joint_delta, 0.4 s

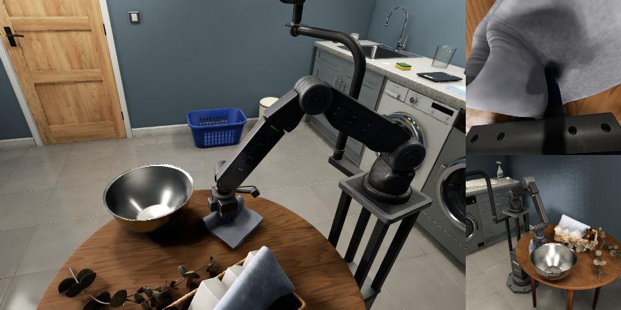R joints 21 55 91 1 34 -19, 432 -214 28, 0 1 -100, 4 100 1, 10. Camera 707 381 688, -38 -75 -53, -90 44 2

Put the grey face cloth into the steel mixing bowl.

R569514476490511444495
